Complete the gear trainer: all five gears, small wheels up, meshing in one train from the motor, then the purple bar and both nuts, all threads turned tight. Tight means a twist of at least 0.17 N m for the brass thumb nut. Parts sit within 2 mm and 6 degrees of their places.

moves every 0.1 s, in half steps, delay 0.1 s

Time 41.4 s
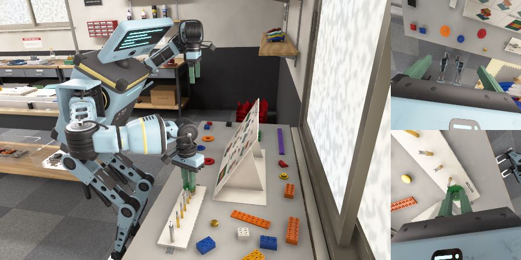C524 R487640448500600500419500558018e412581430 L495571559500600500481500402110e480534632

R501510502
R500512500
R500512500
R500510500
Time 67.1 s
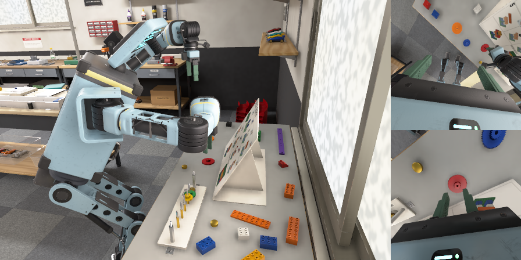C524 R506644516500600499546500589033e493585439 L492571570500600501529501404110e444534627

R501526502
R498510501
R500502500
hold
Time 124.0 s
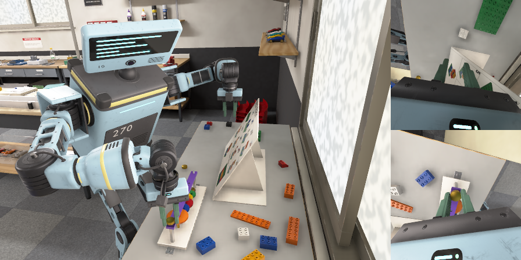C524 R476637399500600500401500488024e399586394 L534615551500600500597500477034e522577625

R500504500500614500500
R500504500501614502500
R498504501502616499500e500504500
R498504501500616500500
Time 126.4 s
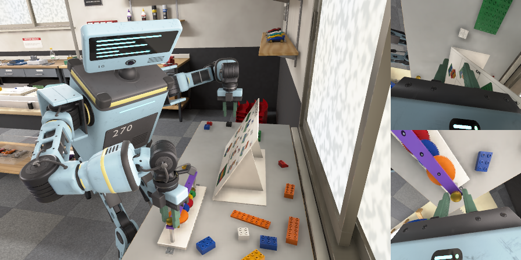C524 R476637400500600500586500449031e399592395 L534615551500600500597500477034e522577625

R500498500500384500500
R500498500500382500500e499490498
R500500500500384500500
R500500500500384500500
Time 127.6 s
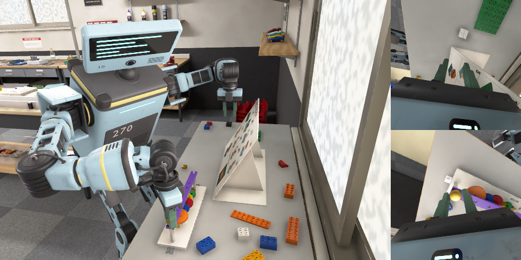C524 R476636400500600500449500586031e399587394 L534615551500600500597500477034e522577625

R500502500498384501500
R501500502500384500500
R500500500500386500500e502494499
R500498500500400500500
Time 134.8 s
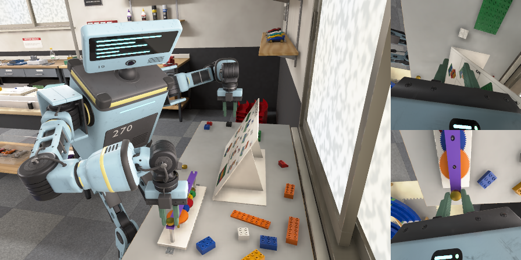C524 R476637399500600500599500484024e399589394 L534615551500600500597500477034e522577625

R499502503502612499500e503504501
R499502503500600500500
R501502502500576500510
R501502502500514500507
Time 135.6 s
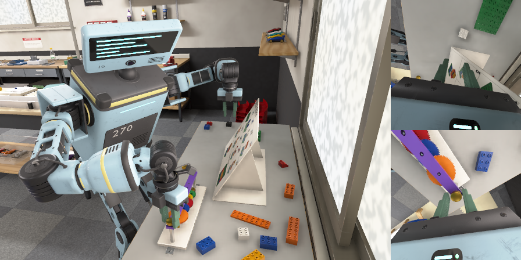C524 R476637400500600500586500448031e399591395 L534615551500600500597500477034e522577625

R500500500500382500500
R500500500500382500500e499490498
R500500500500384500500
R500500500500384500500
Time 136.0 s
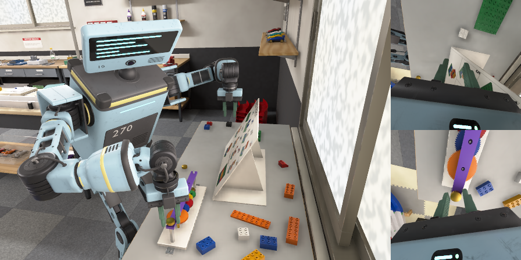C524 R476637400500600500594500534031e399589394 L534615551500600500597500477034e522577625

R500500500500384500500e499492498
R500500500500384500500
R500500500500384500500
R500500500500384500500e500492500
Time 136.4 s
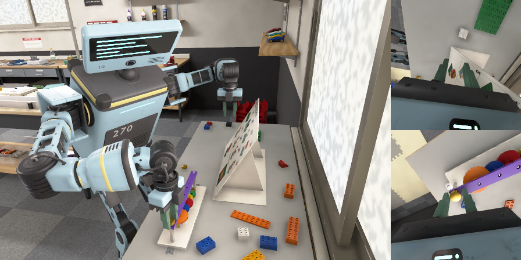C524 R476637400500600500533500594031e399588394 L534615551500600500597500477034e522577625

R500500500499384498500
R499500498499384498500
R500502500498384501500
R500500500498384501500e502490499
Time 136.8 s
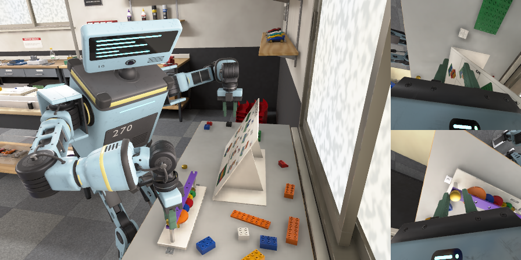C524 R476637400500600500448500586031e398587394 L534615551500600500597500477034e522577625

R500498500500384500500
R500498500500384500500
R500500500500386500500
R500502500500400500500e497494499
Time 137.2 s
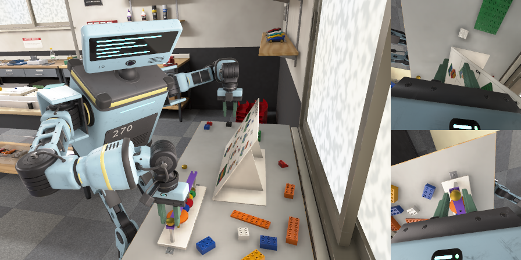C524 R476637400500600500401500515031e399586394 L534615551500600500597500477034e522577625

R500500500499420498500
R500498500499454498500
R500500500500484500500
hold
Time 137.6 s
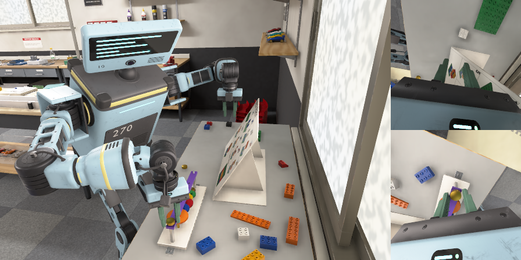C524 R476637400500600500406500466031e398585394 L534615551500600500597500477034e522577625

hold
R500500500500534500482
R500500500500568500500
R500500500500594500500e500500500
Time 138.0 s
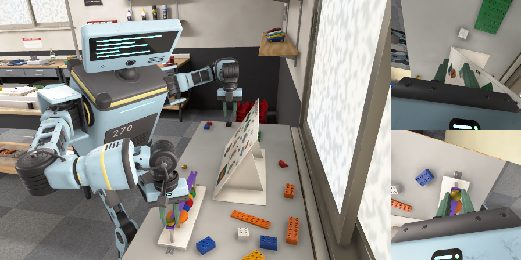C524 R476637400500600500401500483024e398585394 L534615551500600500597500477034e522577625

R500500500500610500500
R500500500502614499500
R500500500502616499500e500502500
R500500500501616502500
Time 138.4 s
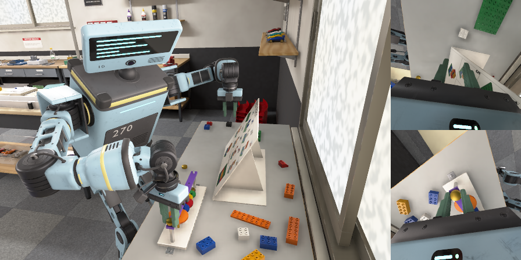C524 R476637400500600500420500560024e399586394 L534615551500600500597500477034e522577625

R498500501501616502500
R498500501500616500500
R498500501502618499500e500502500
R498500501502618499500
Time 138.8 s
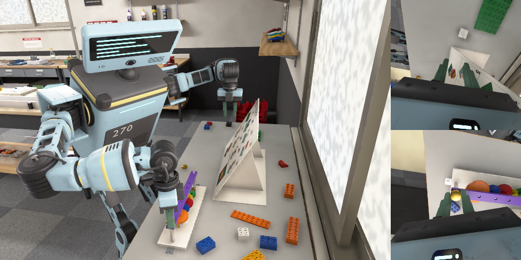C524 R476637399500600500496500600024e399588394 L534615551500600500597500477034e522577625

R498500501503616501500
R498500501503616501500e500504500
R498500501503616501500
R498500501500616500500
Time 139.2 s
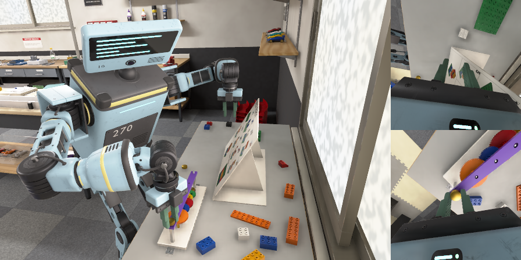C524 R476637399500600500582500558024e399588394 L534615551500600500597500477034e522577625

R499500503500616500500
R499502503502616499500e500504500
R499502503502616499500
R499502503502616499500
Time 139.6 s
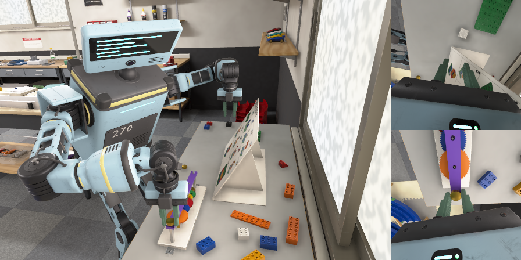C524 R476637399500600500599500484024e399590394 L534615551500600500597500477034e522577625

R499502503502614499500
R499502503502602499500e503502501
R501500502501576502510
R501500502501512502507
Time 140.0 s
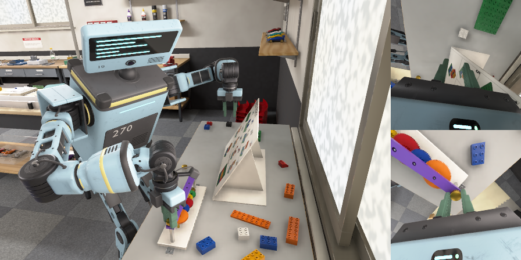C524 R476637399500600500553500415029e399591395 L534615551500600500597500477034e522577625

R500500500500450500500
R500500500499410498500
R500500500500392500500
R500500500500386500500e499488498
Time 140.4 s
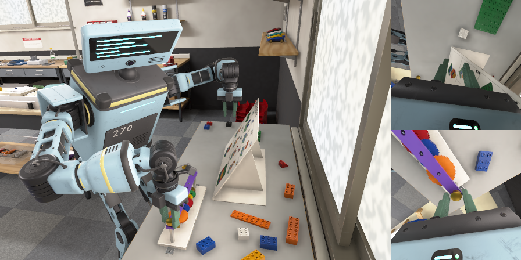C524 R476637400500600500586500449031e399591395 L534615551500600500597500477034e522577625

R500500500500384500500
R500500500500382500500
R500500500500384500500
R500500500500384500500e499490498
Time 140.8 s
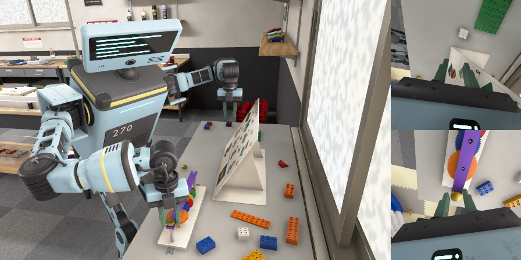C524 R476637400500600500594500534031e399589394 L534615551500600500597500477034e522577625

R500500500500384500500
R500500500500384500500
R500500500500384500500e499492498
R500500500500384500500
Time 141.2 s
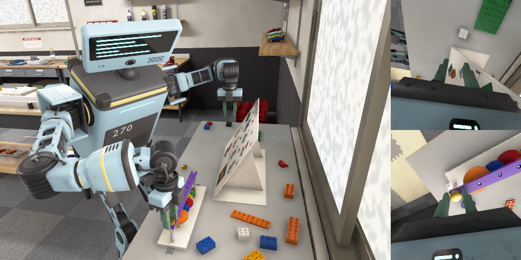C524 R476637400500600500534500594031e399588394 L534615551500600500597500477034e522577625

R500500500500384500500
R500500500500382500500
R500500500499382498500e499490498
R500500500499384498500
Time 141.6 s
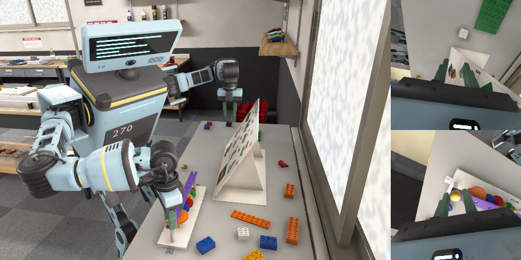C524 R476637400500600500448499585031e399587394 L534615551500600500597500477034e522577625

R500500500500384500500
R500500500500384500500
R500500500499386498500e502492499
R500500500499400498500
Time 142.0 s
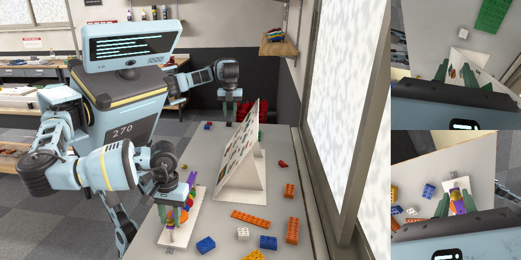C524 R476637400500600500401500514031e399586394 L534615551500600500597500477034e522577625

R500498500500426500482
R500500500500486500500
R500500500500550500500
R500500500500590500500e500500500
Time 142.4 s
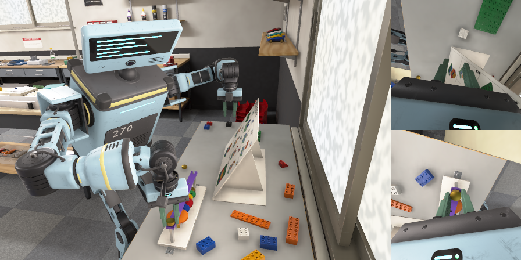C524 R476637400500600500401500483024e398585394 L534615551500600500597500477034e522577625

R500502500500608500500
R500502500500616500500
R500502500501618502500e498504501
R500502500501616502500
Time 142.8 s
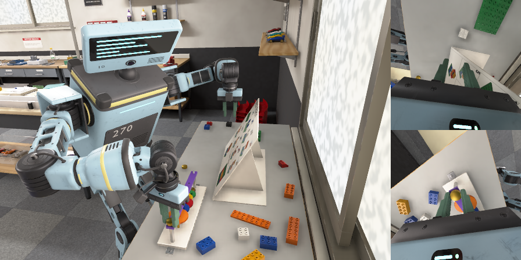C524 R476637400500600500420500560024e399586394 L534615551500600500597500477034e522577625

R498502501501616502500
R498502501501616502500e500504500
R498502501503616501500
R498502501502616499500
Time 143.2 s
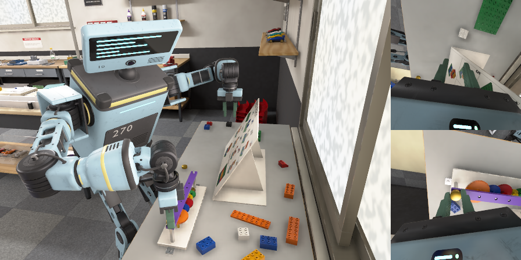C524 R476637399500600500496500600024e399587394 L534615551500600500597500477034e522577625

R498502501501618502500e498504501
R498502501503616501500
R498502501503616501500
R498502501500616500500
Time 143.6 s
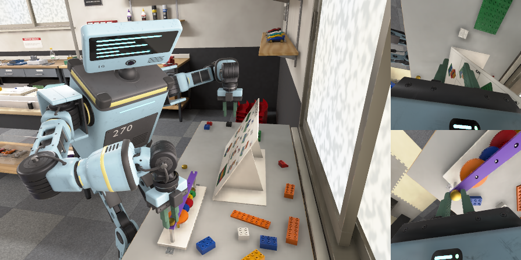C524 R476637399500600500575500566024e399588394 L534615551500600500597500477034e522577625

R499502503500616500500e500504500
R499502503502616499500
R499502503502616499500
R499502503503618501500e501506502
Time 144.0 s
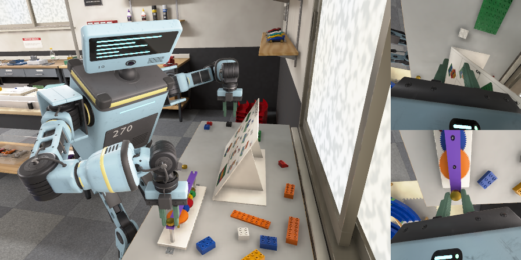C524 R476637399500600500599500484024e399590394 L534615551500600500597500477034e522577625

R499502503502614499500
R499502503500600500500
R501502502501580502500
R501502502500546500500
